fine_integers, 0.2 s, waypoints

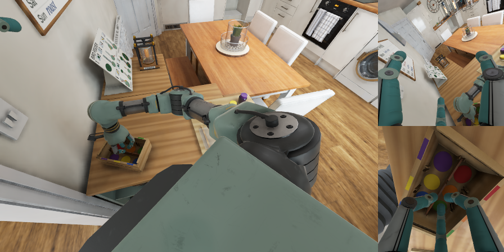R 511 -78 75, -2 6 -100, 53 -85 -6, 16, tips 0 -16 147, 14 8 146, -14 8 147. L 430 -94 659, 58 -77 -25, -81 -59 -6, 142, tips 0 82 147, 71 -41 147, -71 -41 147. Base. Head -47 54. Camera 76 -54 682, 40 -43 -81, -73 -68 0
51080,-7796,7465,-29592,-8468,100,1625,0,-1638,14692,1370,785,14611,-1392,830,14663,42992,-9375,65939,18883,-10189,15137,14210,0,8201,14657,7109,-4104,14653,-7108,-4106,14653,0,0,0,-8208,9411

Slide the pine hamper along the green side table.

51954,-10786,10874,-29909,-8435,112,3329,0,-2533,14692,2164,1282,14710,-2189,1228,14663,42976,-9362,65946,18889,-10196,15136,14210,0,8202,14656,7110,-4105,14652,-7109,-4106,14652,2,4,1,-8189,9409
